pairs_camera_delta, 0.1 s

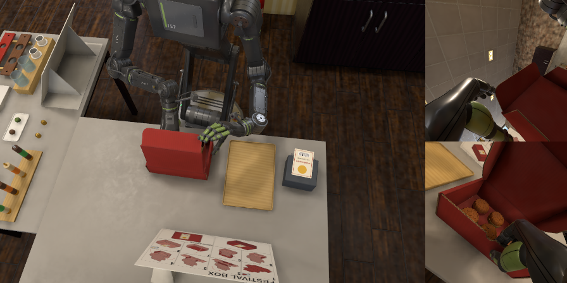R -150 -21 1332, 5 46 89, -3 89 -46, 0, tips 16 44 122, 19 56 125, 4 54 123, -12 53 121, -27 54 109. L -15 12 1113, -68 73 -11, 43 51 74, 89, tips 15 4 125, 20 -99 126, 4 -101 125, -12 -100 122, -28 -100 105. Base. Camera 2011, -4 -43 -90

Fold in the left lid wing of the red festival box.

R: position x=-2 y=+3 z=+16 rotation rx=+1.5 ry=-0.3 rz=+0.3 thumb thumb_x=+4 thumb_y=+29 thumb_z=-16 index index_x=+1 index_y=-18 index_z=-8 middle middle_x=+1 middle_y=-6 middle_z=-2 ring ring_x=+0 ring_y=-3 ring_z=-1 little little_x=+0 little_y=+0 little_z=+0 | L: position x=+4 y=+0 z=+0 rotation rx=+0.2 ry=-0.4 rz=+0.2 grip=+5 thumb thumb_x=+0 thumb_y=+4 thumb_z=-1 index index_x=+1 index_y=-5 index_z=-3 middle middle_x=+0 middle_y=-1 middle_z=+0 ring ring_x=+0 ring_y=-1 ring_z=+0 little little_x=+0 little_y=-2 little_z=+0 | base forward=+0 left=+0 turn_left=+0.0
